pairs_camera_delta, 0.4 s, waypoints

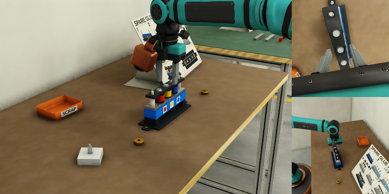R 69 -58 1289, 2 92 39, 85 19 -49, 46. Camera 573, -1 -92 -39

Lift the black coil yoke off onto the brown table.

position x=-3 y=+16 z=+3 rotation rx=-0.2 ry=-0.2 rz=+0.3
